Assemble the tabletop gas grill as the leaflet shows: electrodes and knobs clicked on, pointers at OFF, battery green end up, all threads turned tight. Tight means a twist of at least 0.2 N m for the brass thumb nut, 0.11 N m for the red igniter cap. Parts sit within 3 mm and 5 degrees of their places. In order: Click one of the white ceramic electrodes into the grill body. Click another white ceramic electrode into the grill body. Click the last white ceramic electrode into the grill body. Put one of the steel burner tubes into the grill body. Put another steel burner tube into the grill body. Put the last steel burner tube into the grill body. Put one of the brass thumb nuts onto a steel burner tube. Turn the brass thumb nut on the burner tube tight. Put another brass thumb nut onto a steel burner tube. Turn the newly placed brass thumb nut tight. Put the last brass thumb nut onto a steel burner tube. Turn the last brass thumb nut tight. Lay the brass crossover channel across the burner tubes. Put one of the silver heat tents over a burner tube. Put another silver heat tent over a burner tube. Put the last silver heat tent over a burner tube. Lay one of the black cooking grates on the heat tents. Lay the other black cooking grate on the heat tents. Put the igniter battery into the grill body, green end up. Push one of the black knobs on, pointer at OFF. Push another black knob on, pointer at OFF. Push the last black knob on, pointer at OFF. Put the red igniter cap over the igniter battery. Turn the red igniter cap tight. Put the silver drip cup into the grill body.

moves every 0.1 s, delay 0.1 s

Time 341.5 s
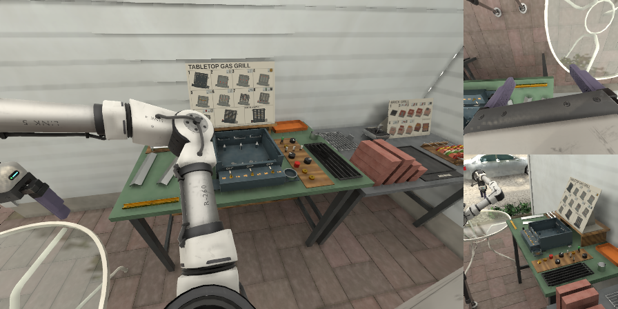C538 R402575288500600499406500466110e477547327 E481538

hold
B503500499
B511500497
B522500495
B533500492
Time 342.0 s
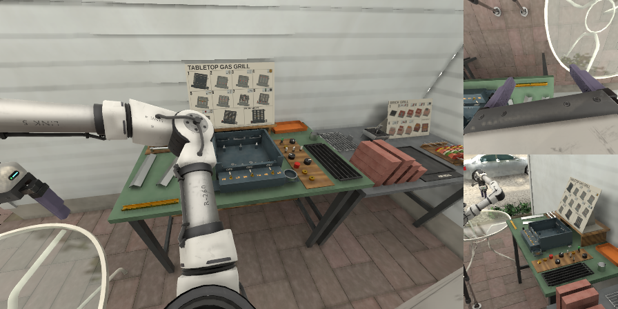C538 R402575288500600500406500466110e477547327 E481538

B543500489
B552499486
B559499485
B564499484
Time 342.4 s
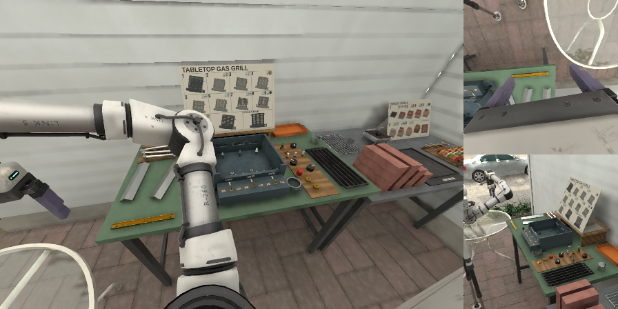C538 R402575288500600500406500466110e478547324 E481538

B567499483
B569499482
B569499482
B567499482
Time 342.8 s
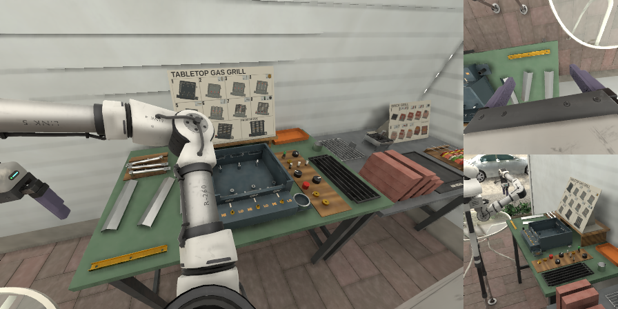C538 R402575288500600499406500466110e478547323 E481538

B563499484
B557499485
B550499487
B541499489
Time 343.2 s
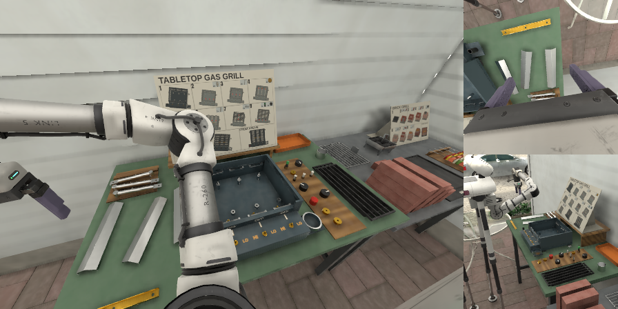C538 R402575288500600499406500466110e478547324 E481538

B531500492
B520500495
B510500498
hold
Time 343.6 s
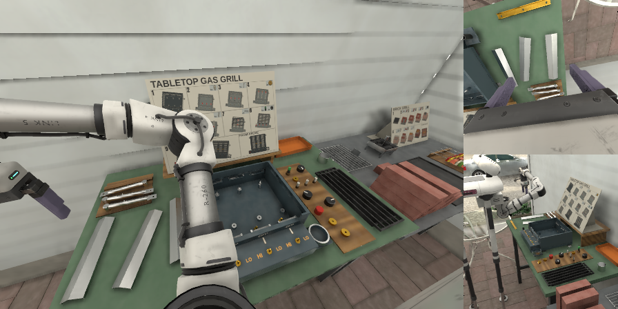C538 R402575288500600499406500466110e478547326 E481538

hold
hold
hold
hold
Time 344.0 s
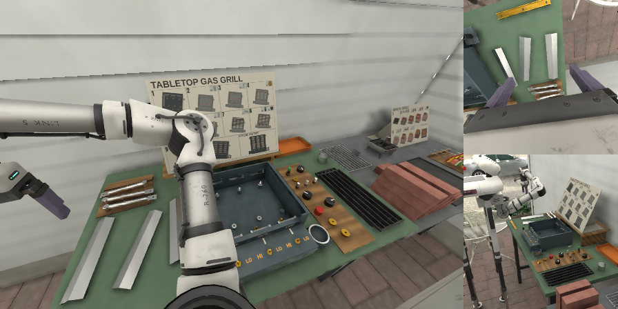C538 R402575288500600499406500466110e477547327 E481538

R508500504
R518500508500500500460
R531502515500501500460
R542505520500502500460e551498504
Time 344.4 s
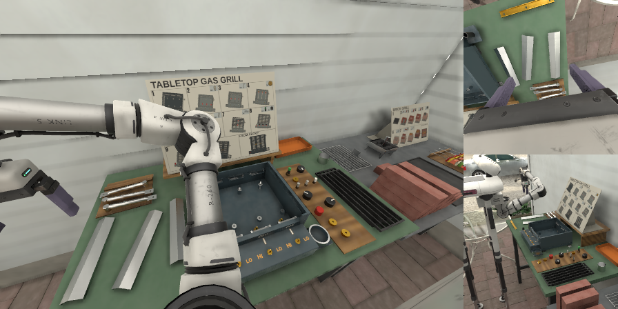C538 R407575290500600500406500466110e481547328 E481538

R549509523500503500500e562499502
R553510525500504499460e564505500
R554511526500505499460e567504493
R555512526500507499460e567506488
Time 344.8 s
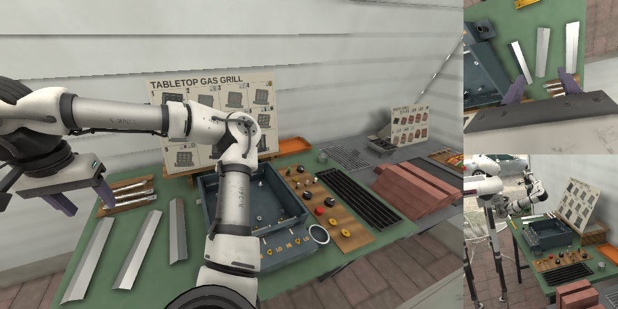C538 R427579301500600500404500471059e504549330 E481538

R555512525500508500500e568502480
R554511526500509500500e565504476
R554511526500509499500e561506472
R554512526500509499500e557505467
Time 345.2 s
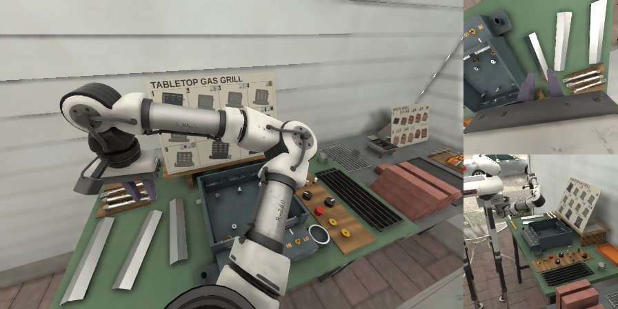C538 R450584312500600500402500482026e533551323 E481538

R555512526500509499500e554503462
R555512525500509499500e549501458
R554512526500509500500e542506460
R554512526500509500500e537501457
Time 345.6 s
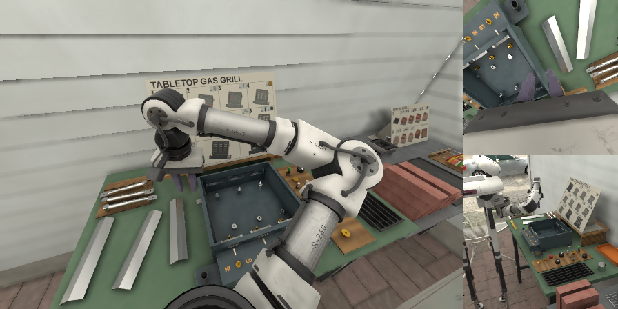C538 R472589323500600499400500495026e556553308 E481538

R554512526500510499500e531503461
R555512526501510499500e526509466
R554512526500509500500e521503466
R555512526500509500500e517499467
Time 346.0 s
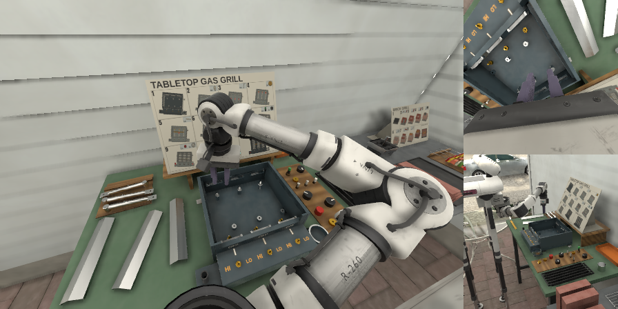C538 R495594334500600500400500509026e570556292 E481538

R555511525501509499500e513503474
R554512525501509499500e512510480
R554512526500509499500
R554512526500509500500
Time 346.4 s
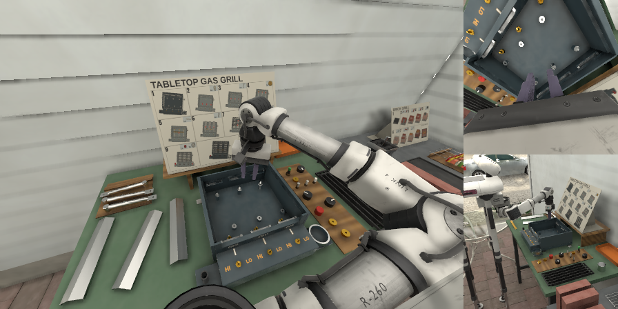C538 R518599345500600500403500522026e577557280 E481538

R554512526500510500500
R554512526501510499500
R553513526501509499500
R553514526500509499500
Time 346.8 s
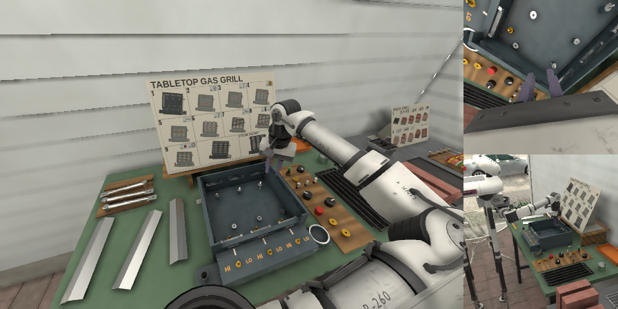C538 R541604357500600500407500536026e579562277 E481538

R552518526500509500500
R551521525501508500500
R548528524501506499500
R543533522500505499500
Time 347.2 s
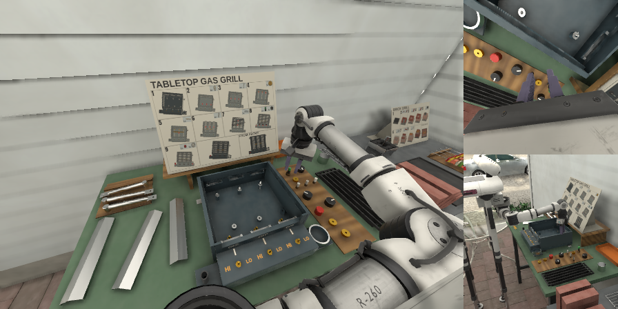C538 R563612367499600500412499547026e579567279 E481538

R533539518500504499500
R524541514
R513536509
R504526504501500500500
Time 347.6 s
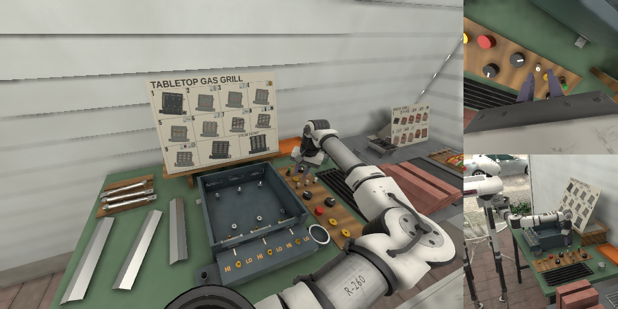C538 R576628374500600499414500551026e578574284 E481538

R500514502
hold
hold
hold
hold
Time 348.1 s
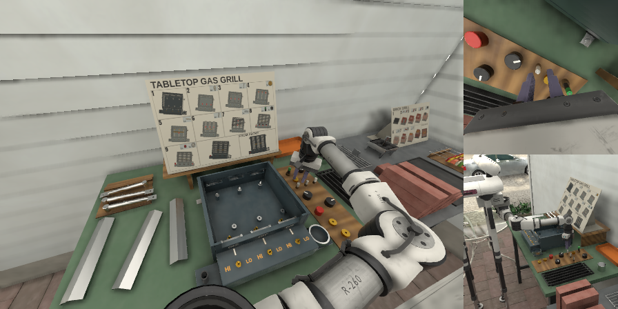C538 R576633375500600500414500551026e579578284 E481538

R503505500
R506512499
R506519499
R503522500
R501521500
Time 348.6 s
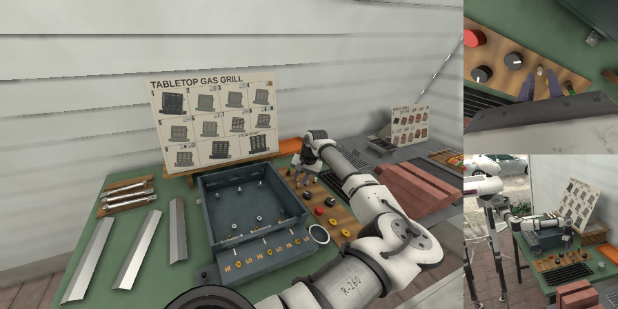C538 R578638374500600500414500551026e579580284 E481538

R500517500
R500510500
hold
hold
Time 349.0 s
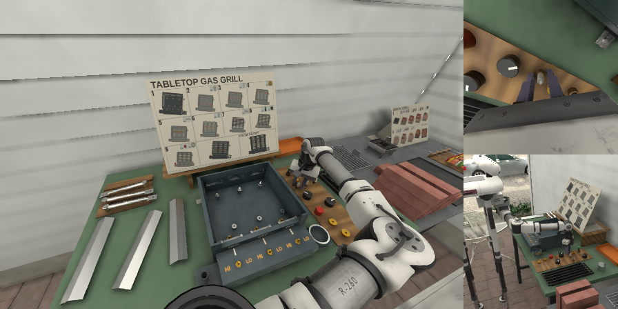C538 R578645374500600500414500551026e579584284 E481538

R500500500500501500474
hold
hold
hold
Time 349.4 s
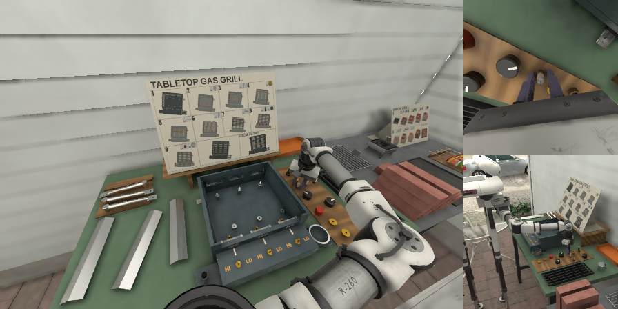C538 R578645374500600500414500552025e579584284 E481538

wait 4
R500500500500500500512
hold
hold
hold
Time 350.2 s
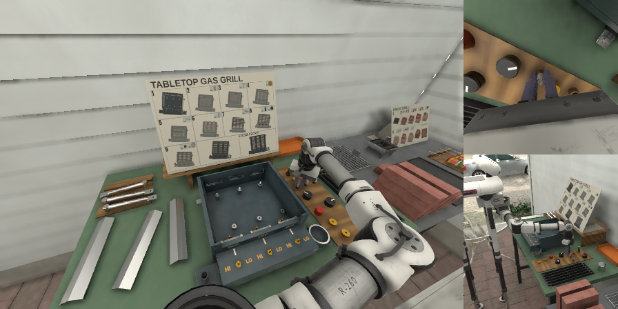C538 R578645374500600500414500552019e579584284 E481538

hold
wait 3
R500492500
R500485500500501500500
R500482500500509500500
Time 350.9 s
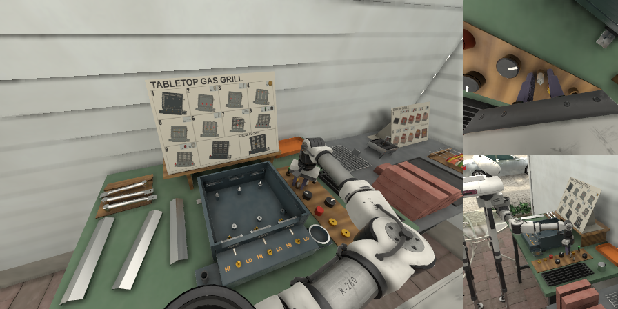C538 R578644374500600500414500552026e579583284 E481538

R500484500500520500500
R500486500500530500500
R500488500500536500500
R501489500500536500500
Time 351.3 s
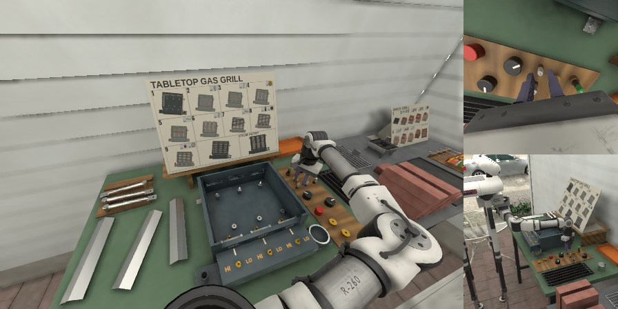C538 R578637374500600500430500572026e579579284 E481538

R501490501500531500500
R500494501500519500500
R500498500
hold
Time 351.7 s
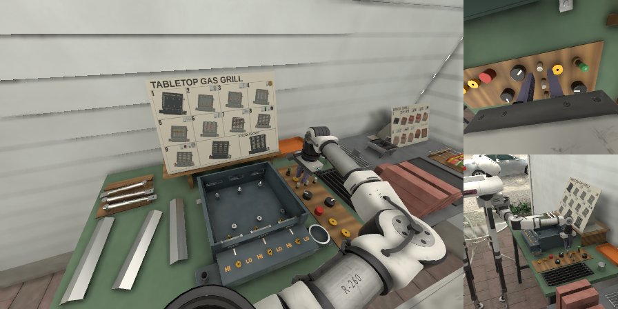C538 R579633375500600500466500594026e578577284 E481538

hold
hold
R500506499501500500500
R500513498
R500520499
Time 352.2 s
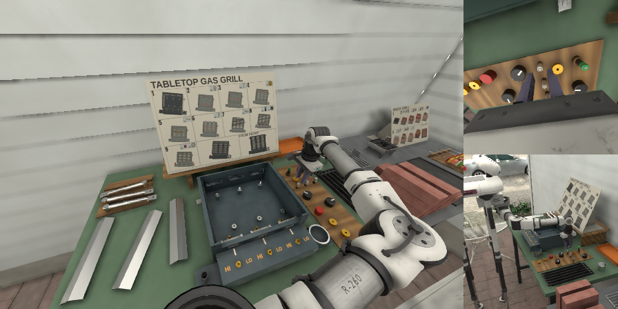C538 R579634374500600500467500594026e579578284 E481538

R500522500
R500521500
R500517500
R500510500
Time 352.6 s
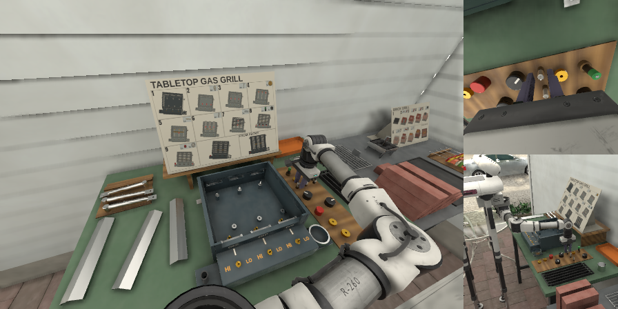C538 R579642374500600500467500594026e579582283 E481538

hold
hold
R500499500500500500474
hold
R500500500
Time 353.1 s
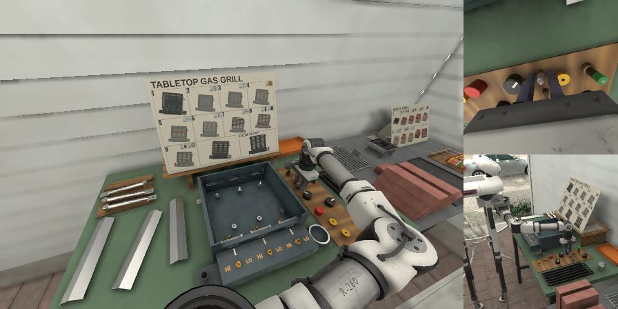C538 R579645374500600500467500594026e579583283 E481538

hold
hold
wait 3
R500500499500500500512
hold
